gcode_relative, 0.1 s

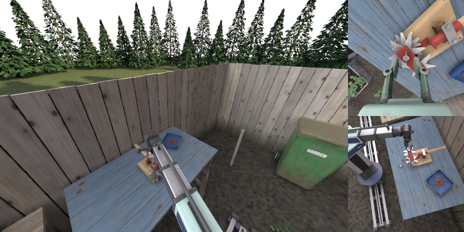R 551 459 160, 0 0 -100, 93 37 0, 36. Base. Camera 43 192 840, 85 21 -48, 24 -97 0

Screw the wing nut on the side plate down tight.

G91 G1 X0.3 Y-0.1 Z-12.9 A0.0 B0.0 C-2.0 S36.0
